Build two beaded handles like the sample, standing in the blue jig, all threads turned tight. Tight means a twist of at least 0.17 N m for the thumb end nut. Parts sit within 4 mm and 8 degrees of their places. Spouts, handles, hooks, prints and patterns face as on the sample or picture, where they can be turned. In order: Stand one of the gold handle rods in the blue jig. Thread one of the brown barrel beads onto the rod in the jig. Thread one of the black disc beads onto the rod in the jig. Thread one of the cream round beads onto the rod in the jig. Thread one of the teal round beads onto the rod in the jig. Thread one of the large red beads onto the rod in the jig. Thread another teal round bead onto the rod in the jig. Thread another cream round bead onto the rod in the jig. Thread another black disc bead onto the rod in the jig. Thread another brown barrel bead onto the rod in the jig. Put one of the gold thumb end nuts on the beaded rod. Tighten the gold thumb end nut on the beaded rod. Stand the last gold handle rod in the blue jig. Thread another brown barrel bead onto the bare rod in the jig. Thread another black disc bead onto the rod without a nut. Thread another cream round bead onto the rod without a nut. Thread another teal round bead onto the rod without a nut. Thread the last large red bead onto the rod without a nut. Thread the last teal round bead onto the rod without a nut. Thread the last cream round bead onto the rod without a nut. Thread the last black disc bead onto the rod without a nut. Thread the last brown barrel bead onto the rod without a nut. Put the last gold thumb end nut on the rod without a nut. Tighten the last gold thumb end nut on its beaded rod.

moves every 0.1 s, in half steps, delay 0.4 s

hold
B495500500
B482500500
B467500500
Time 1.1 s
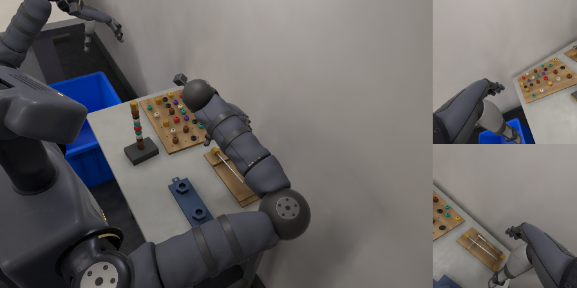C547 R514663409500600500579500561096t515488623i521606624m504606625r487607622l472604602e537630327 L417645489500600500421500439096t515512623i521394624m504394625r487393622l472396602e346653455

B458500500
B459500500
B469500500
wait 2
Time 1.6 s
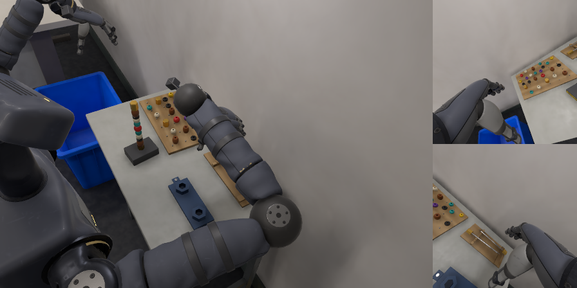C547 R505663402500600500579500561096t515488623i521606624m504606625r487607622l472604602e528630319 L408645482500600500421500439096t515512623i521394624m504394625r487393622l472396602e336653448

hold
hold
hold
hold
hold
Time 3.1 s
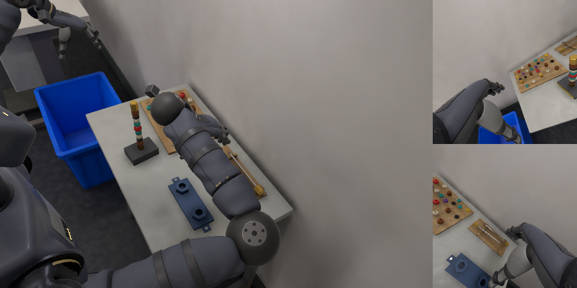C547 R498663397500600500579500561096t515488623i520606624m504594625r487601622l472603603e521630314 L401645477500600500421500439096t515512623i521394624m504394625r487393622l472396602e330653443

Rm500498493r501499488l501496474
Rm500500495r500500498
Rr500500498
Rr500501497l500500498
Rr500500498
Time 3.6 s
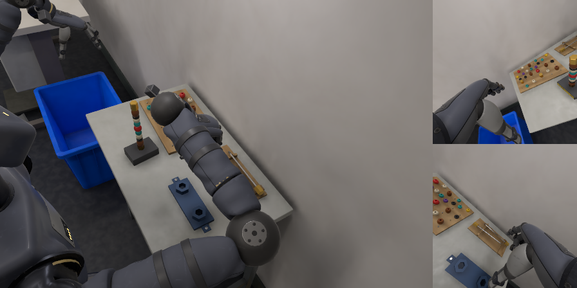C547 R498663397500600500579500561072t515488623i515605624m506543578r490540569l479539565e521630314 L401645477500600500421500439096t515512623i521394624m504394625r487393622l472396602e330653443

Rr500500499l500500498
Rr500500499
Rl500500499
R502504501t500506502i500488502
R507514507503500500500t500512501i500483498
R516532519508500499500i500485496
R527554531516502499500t500510499i500488487
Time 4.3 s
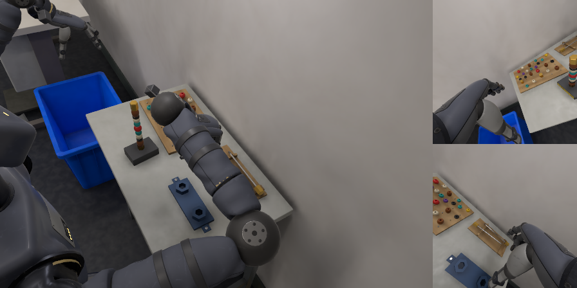C547 R498663397500600500579500561072t515488623i515605624m506544575r490540566l479539561e521630314 L401645477500600500421500439096t515512623i521394624m504394625r487393622l472396602e330653443

R533570540518502498500t500509495i501488485
R536580546520502500500t500512488i501489488
R537582548521502498500t500512484i501491495
R540582548522504496500t501510487i501497499
R537582548522502496500t501510493i500497500
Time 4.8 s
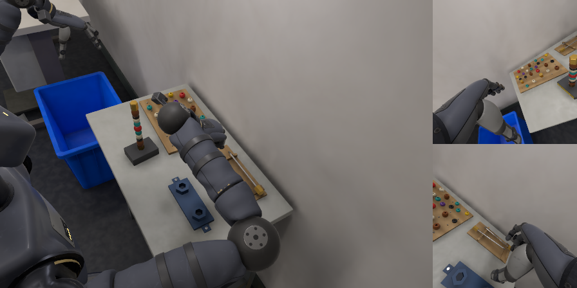C547 R503674404501600509579494560043t515504623i515580613m506544575r490540566l479539560e523638314 L401645477500600500421500439096t515512623i521394624m504394625r487393622l472396602e330653443

R537582548521502498500t500502500i501496499m500500499l500501499
R538582547521502498500t500499500i500498500
R538578547521502498500t500503499
R533570540520502497500t500503498i500497500
R522550531516502499500t501510497i502490497m500500498r500500497l501500498
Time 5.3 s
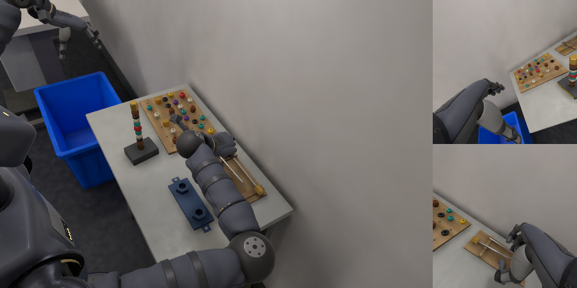C547 R514696418503596528580481556022t516520607i517571607m506544574r490540566l478539560e523653315 L401645477500600500421500439096t515512623i521394624m504394625r487393622l472396602e330653443

R513528516510502500500t501501500i500501500m500500501r500499500l501500500
R507510507m500500501r500500501
hold
hold
hold
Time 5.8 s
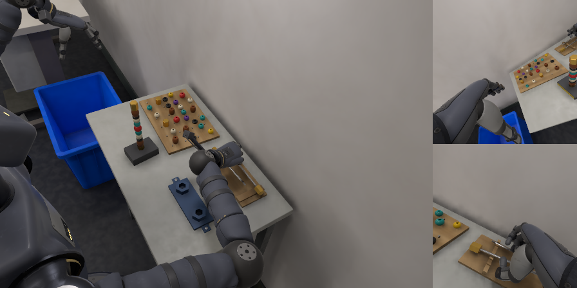C547 R521712427505591541581472552013t517526605i518564606m506544573r490540564l479540558e520665317 L401645477500600500421500439096t515512623i521394624m504394625r487393622l472396602e330653443

R497510500t500505500i500495500
R496520499
R496528499
R498532499t500502500i500496500
R500526500
R500516500t500502500i500498500
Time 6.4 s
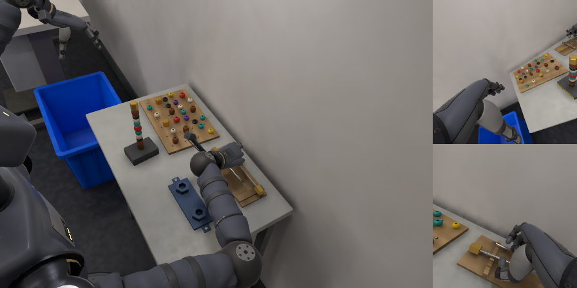C547 R521713428505591541581472551016t517525606i517568607m506544574r490540566l479540559e520667317 L401645477500600500421500439096t515512623i521394624m504394625r487393622l472396602e330653443

R500508500t500500499i500498499
Rt500504498i501494498m500500498r500500498l500500499
Rt500500499i500499500m500500501r499500500l500499500
Rt501505499i501496499m500500499r500500498l500500499
Rt500500501i499503501m500500501r500500501l500500501
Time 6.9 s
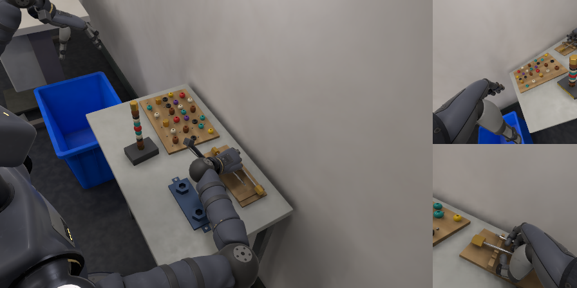C547 R521719428505591541581472551010t517529606i518564608m506544574r490540566l479540559e519670317 L401645477500600500421500439096t515512623i521394624m504394625r487393622l472396602e330653443

hold
Ri499503501m500500501
Rt500499501
hold
hold
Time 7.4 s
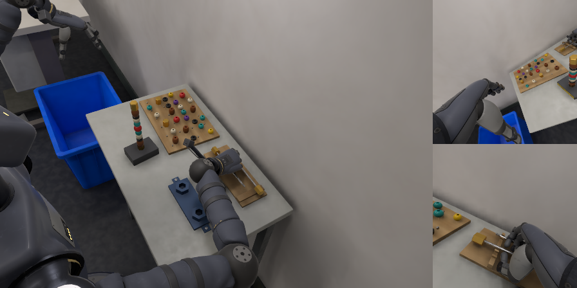C547 R521720428505591541581472551005t518532605i518561607m506543573r490540565l479539559e519670317 L401645477500600500421500439096t515512623i521394624m504394625r487393622l472396602e330653443

Rt500505500i501495500
hold
Ri501495500
Ri500495500
Rt500501500i500495500
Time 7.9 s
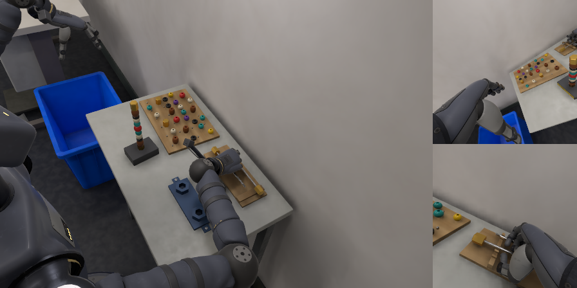C547 R521720428505591541581472551007t517531607i518563608m506543574r490540566l479539560e519670317 L401645477500600500421500439096t515512623i521394624m504394625r487393622l472396602e330653443

Rt500501500i500495500
Ri500500499
Rt500500498i500498498l500500499
Rt501503497i501496497m500500497r500500497l500500498
Rt501505497i501494497l501500497
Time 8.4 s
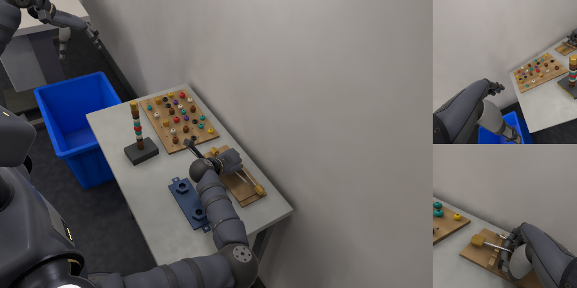C547 R521720428505591541581472551000t517536607i519555608m506543574r490540566l479539560e519670317 L401645477500600500421500439096t515512623i521394624m504394625r487393622l472396602e330653443

Rm500500497r500500497
Ri501495498m500500497r500500497l501501497
R500498500m500500497r500500497
R500490500t500505498m500500497r500500497l500500498
R498478499m500500497r500500497l500500498
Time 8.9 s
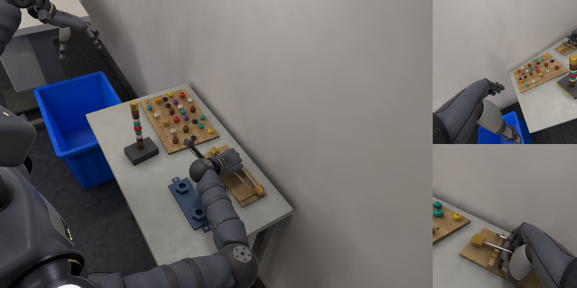C547 R521720428505591541581472551000t518537605i519553607m506543571r490540563l479539557e519670317 L401645477500600500421500439096t515512623i521394624m504394625r487393622l472396602e330653443

R498452496498500499500
R495434489493500495500t501506497i501495497m500500497r500501498l500501498
R490432476485498487500
R482442463475496480500
R479452458469498478500m500501498r500501498l500501498
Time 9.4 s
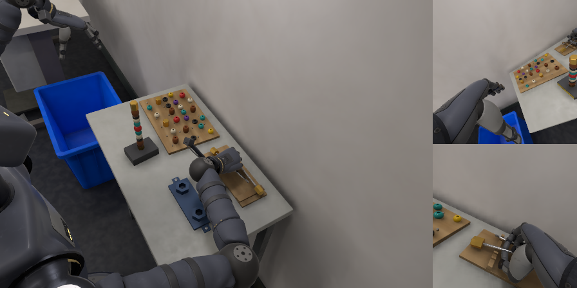C547 R521717428505591541581472552000t517537606i519553607m506544567r490540559l479540554e520667317 L401645477500600500421500439096t515512623i521394624m504394625r487393622l472396602e330653443

R480460456469498478500
R480466456469496478500
R479468458469496478500r499502499
R479472458467498477500
R479476458467498477500
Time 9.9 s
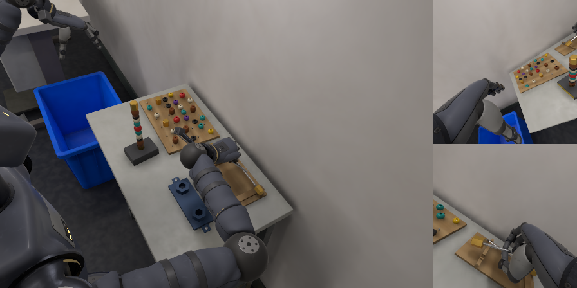C547 R518702420517595526576470557000t518537606i519553607m506544564r490541557l478541552e521656318 L401645477500600500421500439096t515512623i521394624m504394625r487393622l472396602e330653443

R480480456469498478500
R479482458471498479500
R481484457469498478500e484456523
R481488457469498478500e480450525
R480492456469498478500
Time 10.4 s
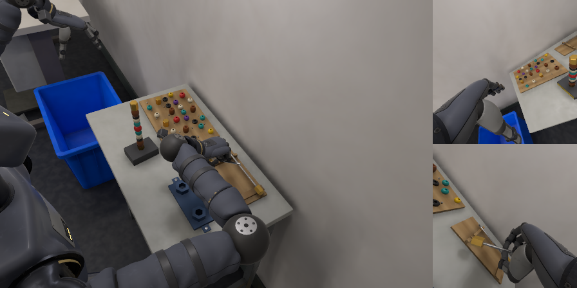C547 R513694406539592497568474569000t518537606i519553607m506545563r490543555l478542551e520642323 L401645477500600500421500439096t515512623i521394624m504394625r487393622l472396602e330653443

R479496458469496478500e474456526
R480498459469496478500e469454530
R480500456470498476500e464454533
R480504456472498477500e464460533
R480508456471498479500e460466535
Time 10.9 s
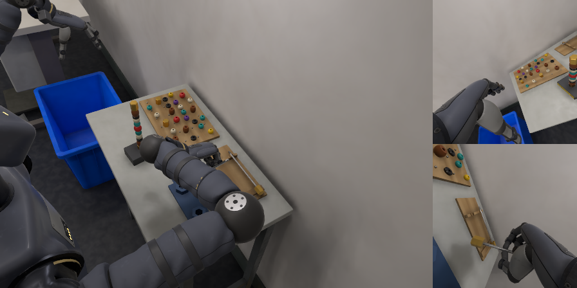C547 R508690394557578474561481577000t518537606i519553607m506545563r490543555l478542551e515630329 L401645477500600500421500439096t515512623i521394624m504394625r487393622l472396602e330653443

R483514456471498479500
R483520461472498480500e481516530
R490528473482500487500e490532525
R495530487490500493500
R498520496
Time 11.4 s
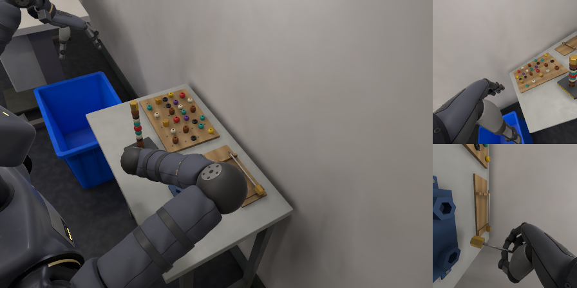C547 R503690381572555458556490583000t518537605i519553607m506545563r490543555l478542551e505621338 L401645477500600500421500439096t515512623i521394624m504394625r487393622l472396602e330653443

R498506499
hold
hold
hold
hold
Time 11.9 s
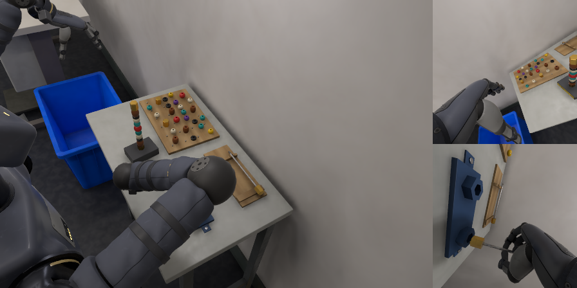C547 R501696376577543452554496584000t518537605i519553607m506545563r490543555l478542551e503626342 L401645477500600500421500439096t515512623i521394624m504394625r487393622l472396602e330653443

R500502500502498497500
R500504500506496495500
R500506497507494493500e489494509
R500506497506492492500
R498508499
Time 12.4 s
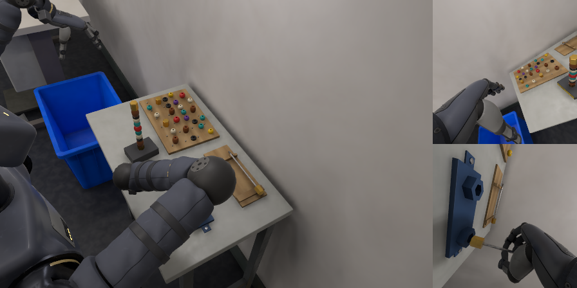C547 R501696376578542453554495584000t518537605i519553607m506545563r490543555l478542551e503627342 L401645477500600500421500439096t515512623i521394624m504394625r487393622l472396602e330653443

R500510500
R501512498
R500512500
R500510500
R500510500
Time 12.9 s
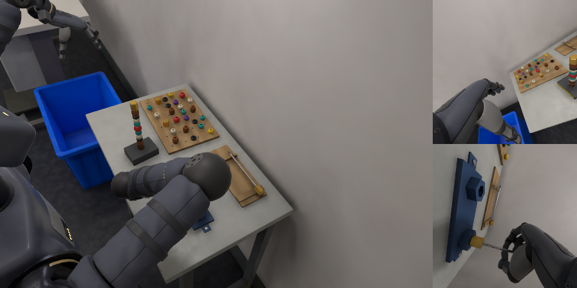C547 R501698376582540458550489586000t518537605i519553607m506545563r490543555l478542551e501627344 L401645477500600500421500439096t515512623i521394624m504394625r487393622l472396602e330653443

R500510500
R500510500
R500508500
hold
hold
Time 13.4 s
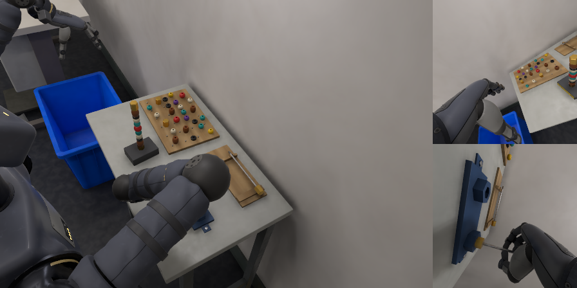C547 R501701376581540458550489586000t518537605i519553607m506545563r490543555l478542551e501629345 L401645477500600500421500439096t515512623i521394624m504394625r487393622l472396602e330653443

Rt502505499
R501500498503500500500t500502499i500498499
Rt500499500i500501500
R501502498500500500500t500498500i500502500
Rt500497501i500503500
R497498500t500496500i500504499
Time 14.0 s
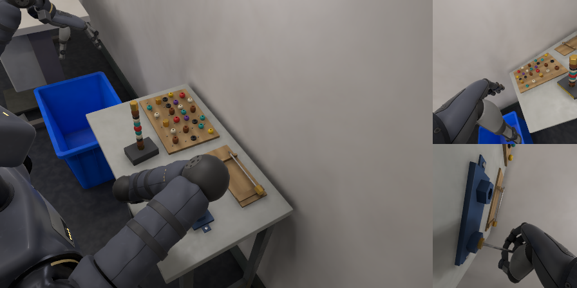C547 R501702376581540458550489586000t518537605i519553607m506545563r490543555l478542551e501630345 L401645477500600500421500439096t515512623i521394624m504394625r487393622l472396602e330653443

R487488505t500491501i499511500m500499504r500499502l500499501
R476474513t499489500i498516500m500499506r500498506l501498505e475478514
R468448517500500503500t499491500m500500506r500499504l500498504e473452507
R463420518502500504500t499495500m500500506r500497504l501499506e473434496
R475400511504502505500i499502500m500500505r500498504
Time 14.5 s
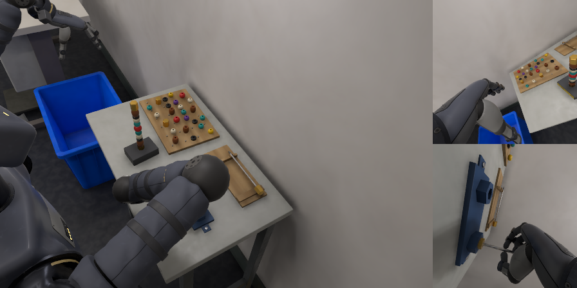C547 R500701376581541459550488586006t517531606i519560607m506544564r490543556l478542551e500629346 L401645477500600500421500439096t515512623i521394624m504394625r487393622l472396602e330653443

R489390505505502506500m500500504l501499504
R497388500506504509500l500500502
R503390495507504510500r500500502l500500501e504422439
R517402480513506516500e503408414
R534418463517506524500r500501501e507408387
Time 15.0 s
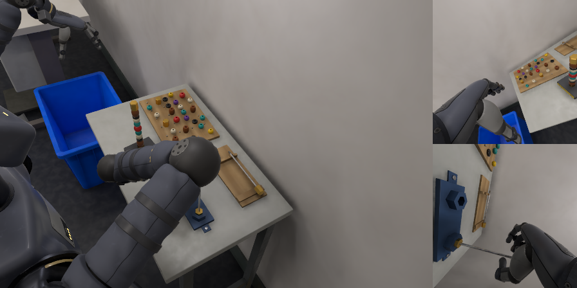C547 R494680380580545459551488585021t516522606i517573607m506544573r490539563l479539558e496612342 L401645477500600500421500439096t515512623i521394624m504394625r487393622l472396602e330653443

R547444448519508528500r500501501e538452375
R557468440521510530500e567500376
R564484438522510531500e570522371
R565486436522508531500
R563486432521508530500
